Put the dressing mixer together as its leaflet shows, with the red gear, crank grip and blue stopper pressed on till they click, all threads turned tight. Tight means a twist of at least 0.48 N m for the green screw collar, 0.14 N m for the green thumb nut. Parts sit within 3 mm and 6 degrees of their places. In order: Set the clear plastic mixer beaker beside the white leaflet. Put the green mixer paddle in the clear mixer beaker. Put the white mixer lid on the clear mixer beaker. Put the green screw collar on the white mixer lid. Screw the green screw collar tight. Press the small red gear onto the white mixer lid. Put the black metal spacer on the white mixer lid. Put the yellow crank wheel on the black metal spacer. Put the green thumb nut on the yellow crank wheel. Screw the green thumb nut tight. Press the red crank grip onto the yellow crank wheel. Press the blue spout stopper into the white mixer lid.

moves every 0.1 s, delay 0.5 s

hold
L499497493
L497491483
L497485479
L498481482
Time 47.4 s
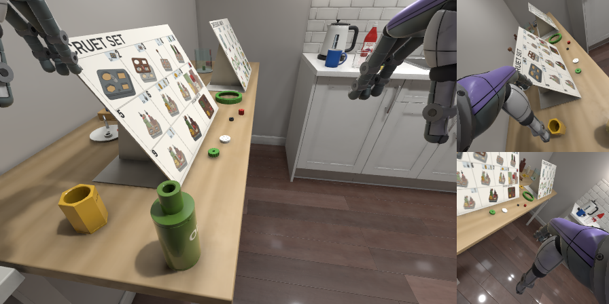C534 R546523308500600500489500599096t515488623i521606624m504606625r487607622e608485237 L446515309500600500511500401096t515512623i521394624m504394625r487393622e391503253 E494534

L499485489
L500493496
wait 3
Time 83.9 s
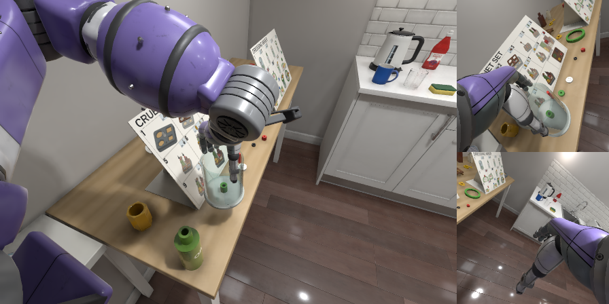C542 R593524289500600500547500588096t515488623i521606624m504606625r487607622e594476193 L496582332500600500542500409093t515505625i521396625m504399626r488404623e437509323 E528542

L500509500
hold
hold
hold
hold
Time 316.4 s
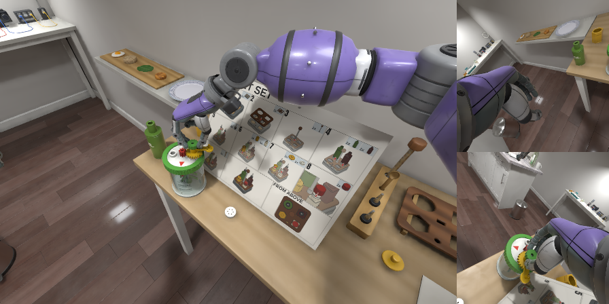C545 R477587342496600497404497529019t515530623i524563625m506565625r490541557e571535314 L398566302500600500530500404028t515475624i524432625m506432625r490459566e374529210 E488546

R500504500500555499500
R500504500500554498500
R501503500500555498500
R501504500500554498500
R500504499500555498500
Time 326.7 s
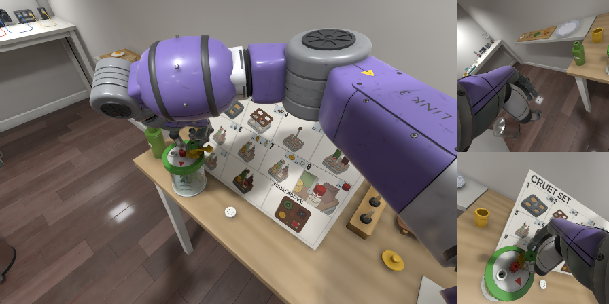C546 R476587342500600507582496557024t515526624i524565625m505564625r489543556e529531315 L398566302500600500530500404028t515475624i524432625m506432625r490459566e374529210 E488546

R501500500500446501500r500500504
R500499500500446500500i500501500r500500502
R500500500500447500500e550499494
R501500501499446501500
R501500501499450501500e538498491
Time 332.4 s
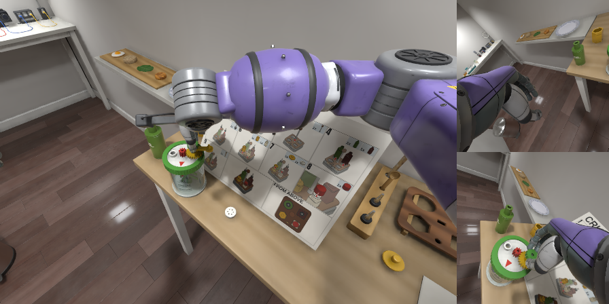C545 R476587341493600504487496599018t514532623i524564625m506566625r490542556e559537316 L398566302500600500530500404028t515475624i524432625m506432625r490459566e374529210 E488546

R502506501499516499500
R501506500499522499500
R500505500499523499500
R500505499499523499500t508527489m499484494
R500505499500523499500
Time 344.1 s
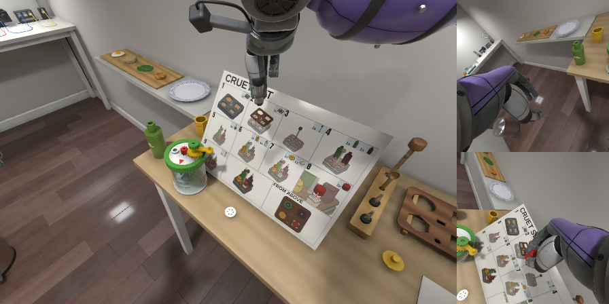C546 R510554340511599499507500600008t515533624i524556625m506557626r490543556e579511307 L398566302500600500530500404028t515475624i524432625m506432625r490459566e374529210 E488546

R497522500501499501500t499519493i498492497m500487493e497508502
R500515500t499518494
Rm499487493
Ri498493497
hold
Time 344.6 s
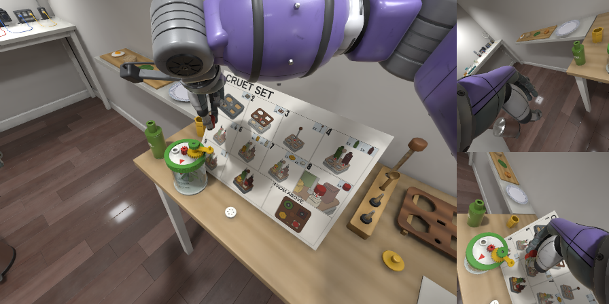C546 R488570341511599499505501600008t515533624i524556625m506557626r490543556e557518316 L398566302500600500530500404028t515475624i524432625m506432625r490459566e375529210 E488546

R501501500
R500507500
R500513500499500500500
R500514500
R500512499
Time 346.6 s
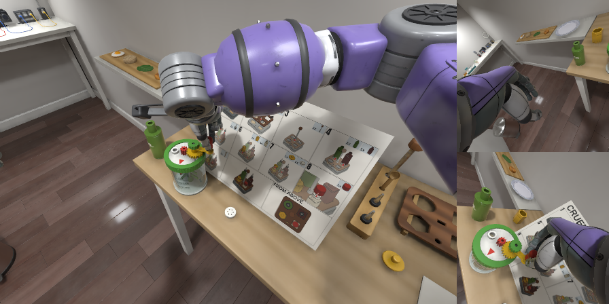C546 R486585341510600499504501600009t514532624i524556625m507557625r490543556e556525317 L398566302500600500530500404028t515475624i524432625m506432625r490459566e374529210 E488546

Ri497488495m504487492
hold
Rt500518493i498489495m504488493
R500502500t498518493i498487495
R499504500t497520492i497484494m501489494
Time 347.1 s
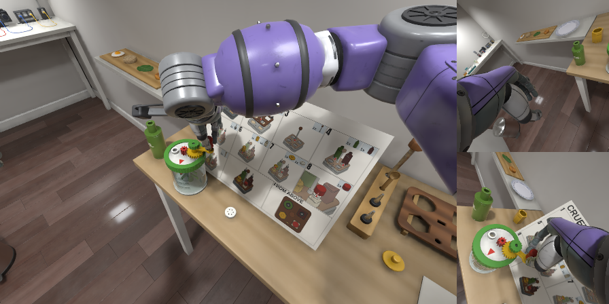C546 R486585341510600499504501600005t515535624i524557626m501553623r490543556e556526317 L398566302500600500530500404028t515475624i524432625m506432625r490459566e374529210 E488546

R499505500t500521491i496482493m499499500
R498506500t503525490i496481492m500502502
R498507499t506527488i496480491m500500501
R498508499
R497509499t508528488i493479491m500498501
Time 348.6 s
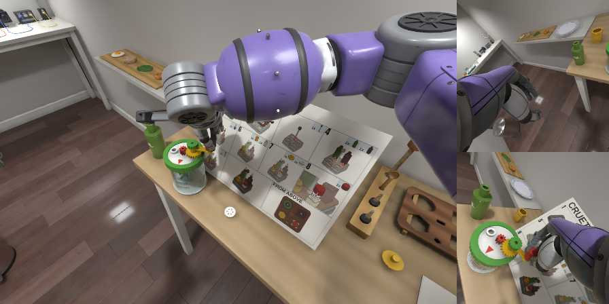C545 R487587341510600499505500600000t508537623i525557626m505546621r490543556e556527317 L398566302500600500530500404028t515475624i524432625m506432625r490459566e374529210 E488546

Rt499498500i500500499m500502500
Ri499501499m500503500
Rt500498500i499501500m500504501
Rt501494500i499505500m500514503r500499502
Rt504491501i500509499m500521504r500498506
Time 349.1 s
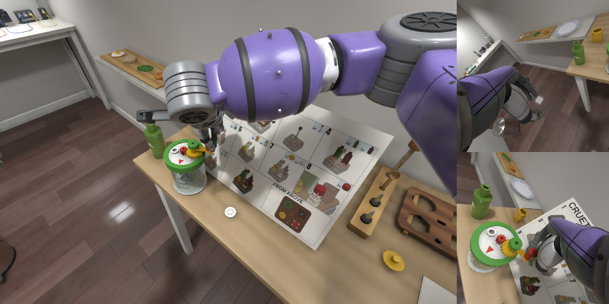C546 R487587341509600499504501600001t509536623i523560626m505545621r490543556e557527317 L398566301500600500530500404028t515475624i524432625m506432625r490459566e374529210 E488546

Rt505493501i501509498m501525504r500497507
Ri501504499m502518502r500498506
Rt503499500i501500500m502504501r500499505
R500498500i500497500m501497500r500500503
R500490499i500498500m500495500
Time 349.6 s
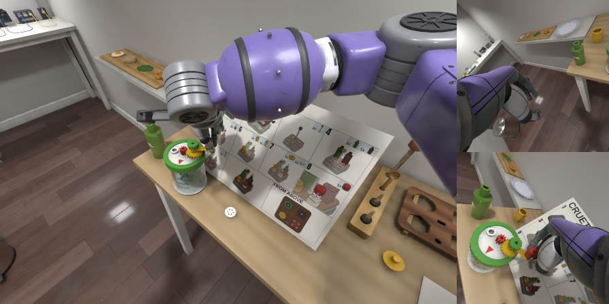C546 R487587341510600499504501600013t509531623i523565626m505553622r490542557e556527317 L398566301500600500530500404028t515475624i524432625m506432625r490459566e374529210 E488546

R500482498
R501480498
R500483499
R500490500
Rr500500501
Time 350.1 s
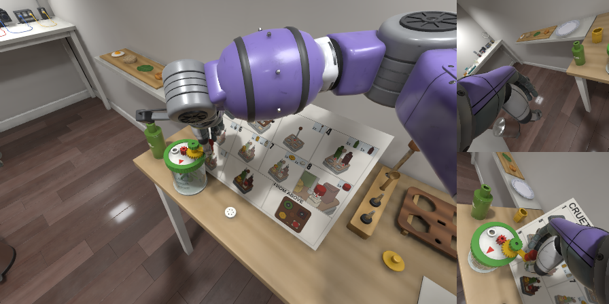C546 R487586341510600499504501600029t515526624i524569625m507570625r490540565e556527317 L398566301500600500530500404028t515475624i524432625m506432625r490459566e374529210 E488546

hold
hold
Rt500503500i500497500m500496500
hold
Rt500503500i500497500m500496500
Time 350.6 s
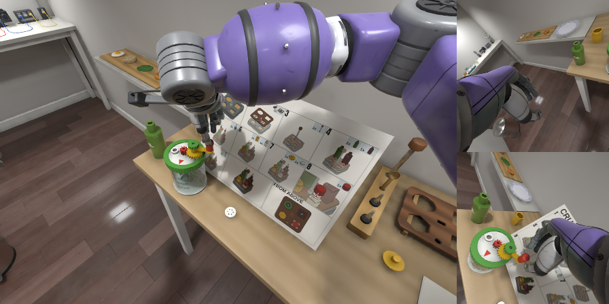C546 R487578340510600499504501600028t515526624i524568625m506569625r490540565e557523316 L398566302500600500530500404028t515475624i524432625m506432625r490459566e374529210 E488546

Rt500503500i500497500m500496500
Ri500497500m500496500
Rt500503500i500496500m500496500
Rt500503500i500496500m500496500
Ri500496500m500496500
Rt500503500i500496500m500496500
Rt500503500i500496500m500496500
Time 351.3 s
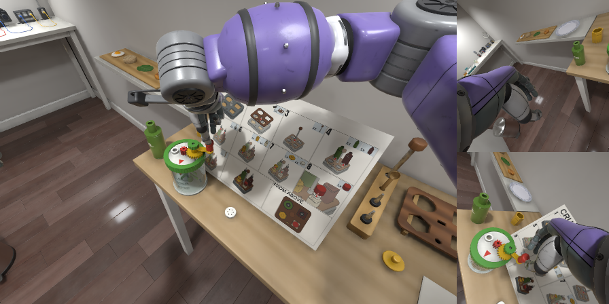C546 R487578340510600499504501600020t515529624i524565625m506564625r490540566e557523316 L398566301500600500530500404028t515475624i524432625m506432625r490459566e374529210 E488546

Rt500503500i500496500m500496500
Rt500503500i500496500m500496500
Rt500503500i500496500m500496500
Rt500503500i500496500m500496500
Rt500503500i500496500
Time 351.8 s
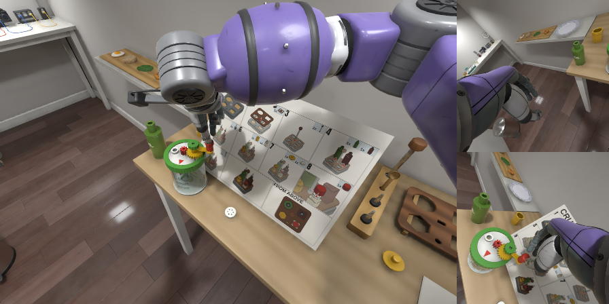C546 R487578340510600499504501600010t515533624i524559625m506558625r490540566e557523316 L398566301500600500530500404028t515475624i524432625m506432625r490459566e374529210 E488546

Rt500503500
Rt500503500
Rt500504500
Rt500501500m500499500
Rt500505498i499496499m500497499r500500498
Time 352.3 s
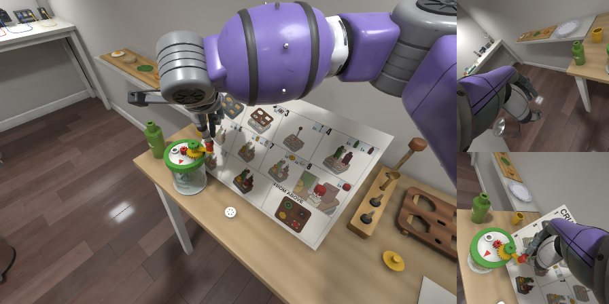C546 R487578340510600499504501600000t515538624i524553625m506552625r490540566e557523316 L398566301500600500530500404028t515475624i524432625m506432625r490459566e374529210 E488546

Ri499497499r500500497
R500501501t500504499m500498499r500500497
R499503502r500500497
R499504502r500500497
R499505502r500501498e498499500
R500505501
R500505500r500501499
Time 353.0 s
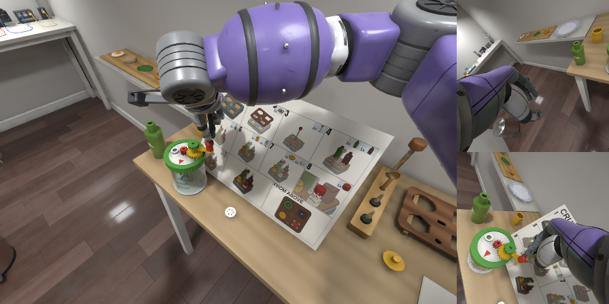C546 R487578340510600499504501600000t515541624i524550625m507550625r490540564e557523316 L398566301500600500530500404028t515475624i524432625m506432625r490459566e374529210 E488546

R500506500
R500507500t501505498i499497499m499498499
R500509500t501509497i499495499m499496498
R500511500t501511496i499495498m499495498r500501498
R501511500r500501497
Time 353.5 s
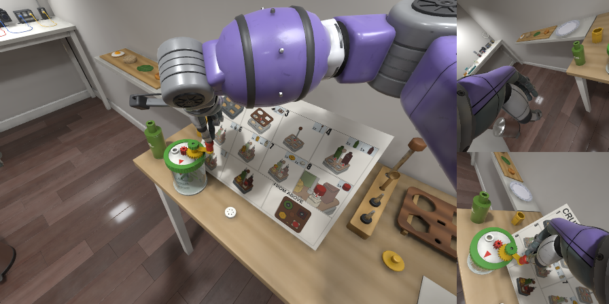C546 R487581341510600499504501600000t515541624i524550625m507550625r490541561e556523316 L398566302500600500530500404028t515475624i524432625m506432625r490459566e374529210 E488546

Rt502508497
Rt502505498i499497499m500497499
Rr500500501
hold
R500506500
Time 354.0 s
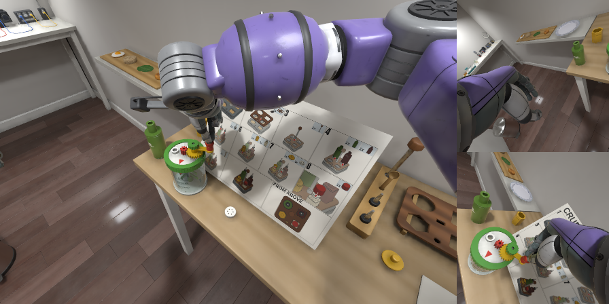C545 R486582342509600499504500600000t514542624i524549625m506549625r490542559e556524317 L398566302500600500530500404028t515475624i524432625m506432625r490459566e374529210 E488546

R500499500
R500497500
R500499500i499498499m500498499r500499501
R500501498t501508498
R499502496t501509498i499497499m500497498r500500499
R499502496t501510497i499495498m500495498
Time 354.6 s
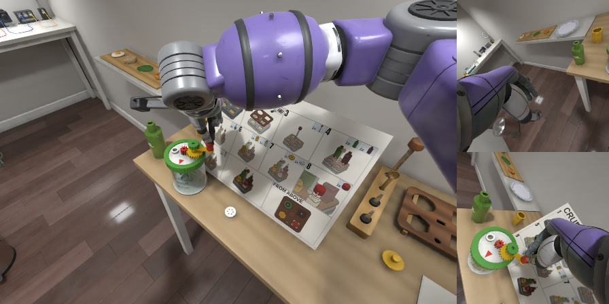C545 R486581341510600499504501600000t514541623i524549625m506549625r490542559e556524317 L398566302500600500530500404028t515475624i524432625m506432625r490459566e374529210 E488546

Rt501508497i499496498m500496498r500501498
Rt501507497m500497498r500501498
Rt501508497m499497498
Rt501509497m499496498
R500495500t501507498i499498499m500498499
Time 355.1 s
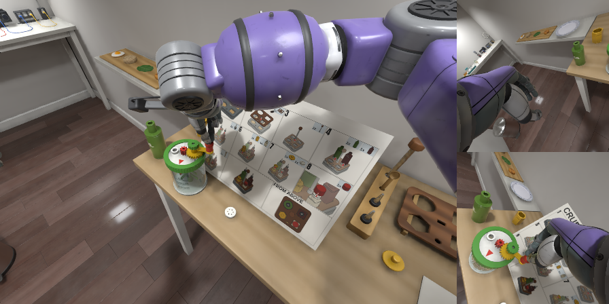C546 R486581340510600499504501600000t515542624i524550625m506549625r490542559e556524317 L398566302500600500530500404028t515475624i524432625m506432625r490459566e374529210 E488546

R500484500t501497500i501506501m501507500r500499504
R502475501t500486501i501514502m501515501r500499506
R506472500500499500500t500482501i500518500m500515500r500498509
R516472500500494499500m500514501
R529471499500487499500r500499504
R541469499500482499500m500504500e554486482
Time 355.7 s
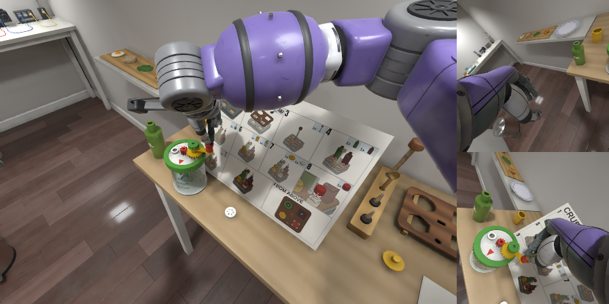C546 R486581340510600499504501600000t515543623i524550625m506550625r490543556e556524316 L398566302500600500530500404028t515475624i524432625m506432625r490459566e374529210 E488546

R549466499500479499500e563488474
R552468499500478498500e564495468
R554470502500477498500e561502463
R556475509500481499500e554507461
R556484517500489499500e542509465
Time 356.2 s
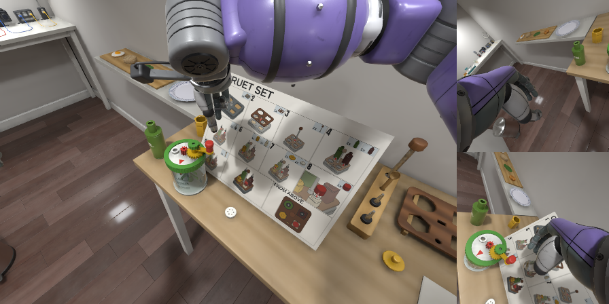C546 R493567340511599500495500600028t515525624i524568625m507568626r490541566e565518314 L398566302500600500530500404028t515475624i524432625m506432625r490459566e375529210 E488546

R556491524
R555498529
R553500530500500500500
R555501532
R554502531
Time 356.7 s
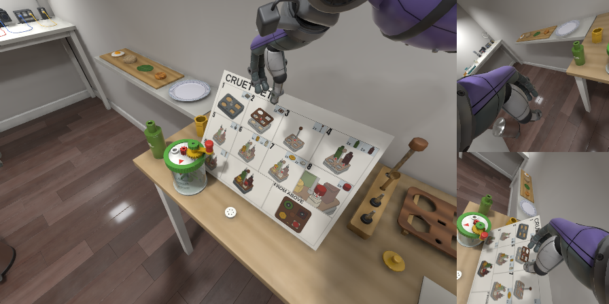C546 R520550341512599505458500591030t515524625i524569625m507569625r490540566e597516297 L398566301500600500530500404028t515475624i524432625m506432625r490459566e374529210 E488546

R554503532
R551511531e504504495
R545522529e502505498
R537537525e502509498
R522550517e502512498
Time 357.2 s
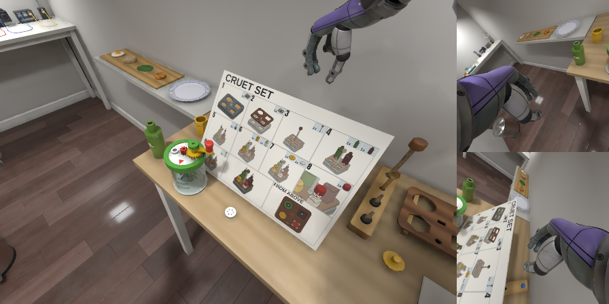C546 R550548356512599505454500589030t515524625i524569625m507569625r490540566e609522285 L398566301500600500530500404028t515475624i524432625m506432625r490459566e374529210 E488546

R512556511
R506551507
R504543504
R503538503
R503535503
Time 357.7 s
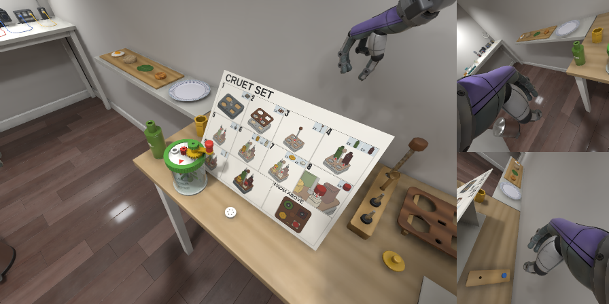C546 R575557372512599505454501589030t515524625i524569625m507569625r490540566e611525282 L398566301500600500530500404028t515475624i524432625m506432625r490459566e374529210 E488546

R503534502
R503533502
R504533502
R503530501
R503527501e497504504
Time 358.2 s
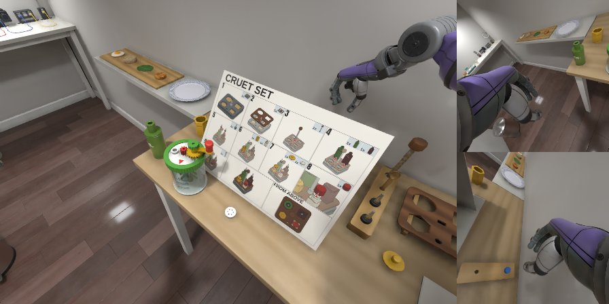C546 R579582376512599506455501589030t515524625i524569625m507569625r490540566e611531283 L398566301500600500530500404028t515475624i524432625m506432625r490459566e374529210 E488546

R502518501
R501507501
hold
hold
R501511500
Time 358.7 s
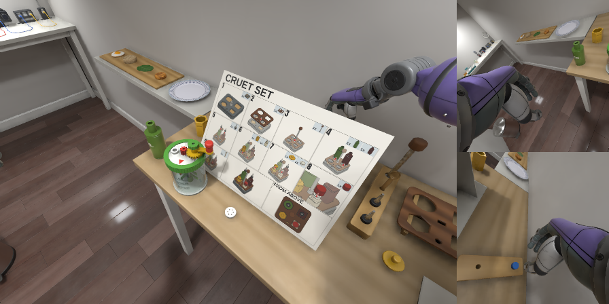C546 R581600377512599505455501589030t515524625i524569625m507569625r490540566e610536284 L398566301500600500530500404028t515475624i524432625m506432625r490459566e374529210 E488546

R502521500
R503525501
R503523501
R503522501
R502519501
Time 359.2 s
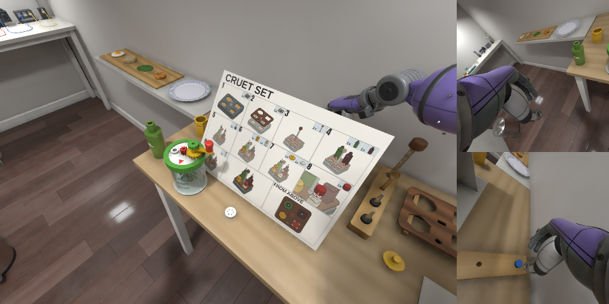C546 R582604377512599506454500589030t515524625i524569625m507569625r490540566e609537285 L398566301500600500530500404028t515475624i524432625m506432625r490459566e374529210 E488546

R501512501
hold
hold
hold
Rt500506500i500496500m500495500
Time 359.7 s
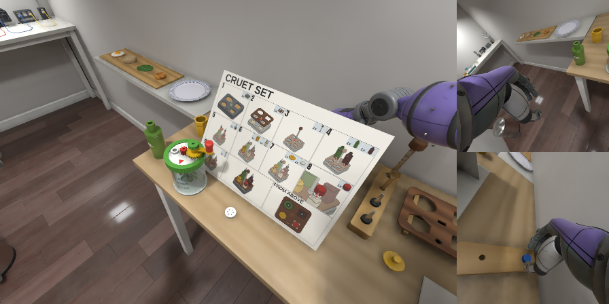C546 R583616377512599506454500589030t515524625i524569625m507569625r490540566e607541287 L398566301500600500530500404028t515475624i524432625m506432625r490459566e374529210 E488546

hold
Rt500506500i500495500m500495500
Rt500505500i500495500m500495500
Rt500504500i500494500m500495500
Rt500499500i499493500m500495500
Ri499493500m500497500
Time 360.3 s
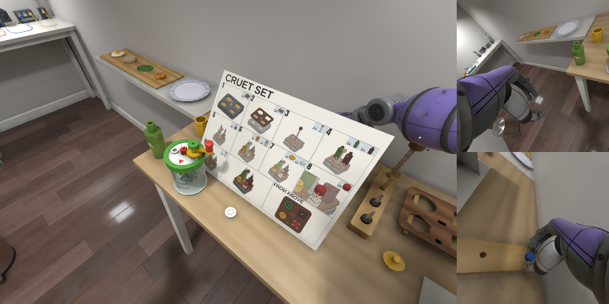C546 R583619378512599506454500589026t515527625i524569625m507567625r490540566e606542288 L398566301500600500530500404028t515475624i524432625m506432625r490459566e374529210 E488546

Ri500493500m500500499
Ri500493499
Ri500492500m500501500
Rt500508498i499495498m500496499r500500499
Rt502520494i498492496m499491497r500500497
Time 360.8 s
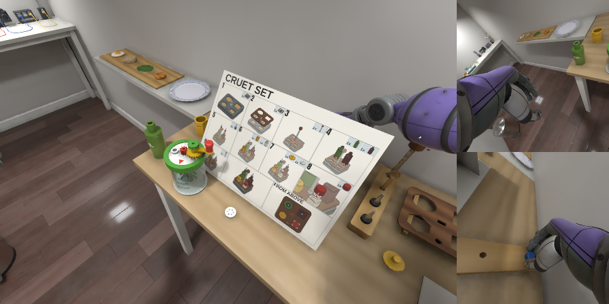C546 R583619378512599506455500589016t515530625i524562626m507561626r490540566e607542288 L398566301500600500530500404028t515475624i524432625m506432625r490459566e374529210 E488546

Rt503530489i497488493m499487494
Rt504529488i497486493r500500497
Ri496485494m499488494r500500497
Rt503527489r500500497
R500501500i496485494m499487494r500500497
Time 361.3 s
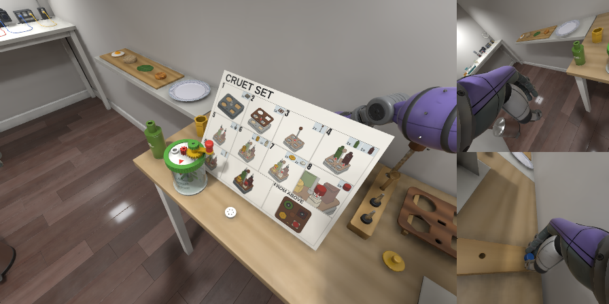C546 R583618378512599506455500589013t515529625i524556627m507559625r490540566e607542288 L398566301500600500530500404028t515475624i524432625m506432625r490459566e375529210 E488546

Rr500500497
hold
R500496500r500501497
R500486500
R499474500t502523491i497485494m500489495
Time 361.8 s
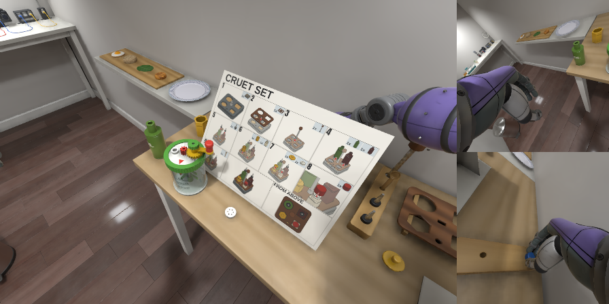C546 R583619378512599506454500589010t515532624i523557626m505558624r490540561e607542288 L398566301500600500530500404028t515475624i524432625m506432625r490459566e375529210 E488546

R497465499t502518494i498488495m501492497r500501499
R495457498
R494447497r499502499
R493439496t502520493i497487495e506480493
R491437495t502523492i497486495m499490495
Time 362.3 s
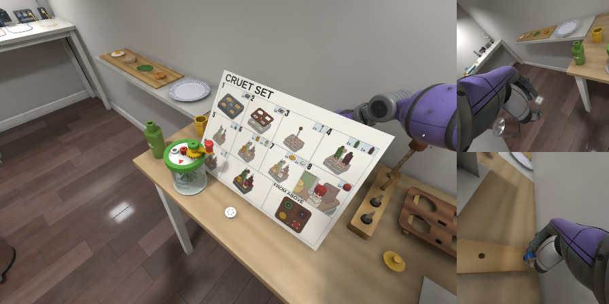C546 R583615377512599506454500589010t515533624i524557626m505558624r490541557e607541287 L398566301500600500530500404028t515475624i524432625m506432625r490459566e374529210 E488546

R490436494t503526490i496485494m499489494
R489438493t503527489i496484493m499488494
R487438491
R484440489t504526490
R474447485
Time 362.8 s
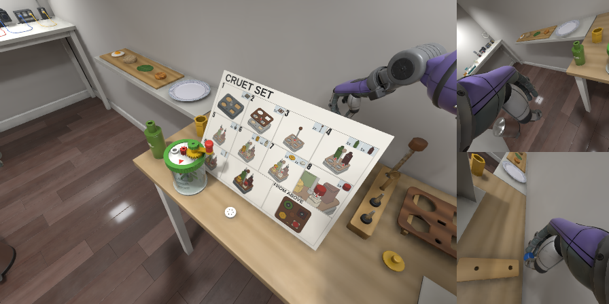C546 R580588376512599506454500589010t515532624i524557626m507558625r489543555e611534283 L398566302500600500530500404028t515475624i524432625m506432625r490459566e374529210 E488546

R460461480500501500500e494486507
R449476477500503500500e493487508
R443489475499503500500e490490512
R440497475499503500500e487490515
R440500475500503500500
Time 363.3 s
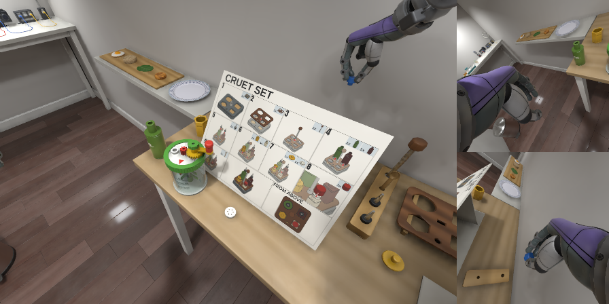C546 R573555371512599506455500589010t514532624i524556626m506558625r489544555e611526282 L398566302500600500530500404028t515475624i524432625m506432625r490459566e374529210 E488546

R441501475500503501500
R439503475499503501500
R440506479499503500500e467488528
R440511483499503500500e461488529
R439518488500503500500e455493530
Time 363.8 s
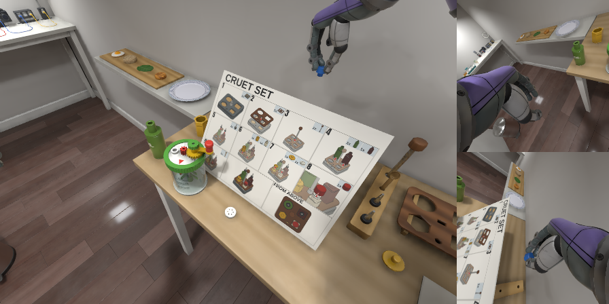C546 R545546358513599506459500591010t514532624i524556626m506558625r489544555e607520288 L398566302500600500530500404028t515475624i524432625m506432625r490459566e374529210 E488546

R441525494500503501500t505527489e452499528
R441530498500503501500
R443532499500503501500
R443532499500503500500
R443531500500503500500e443511514
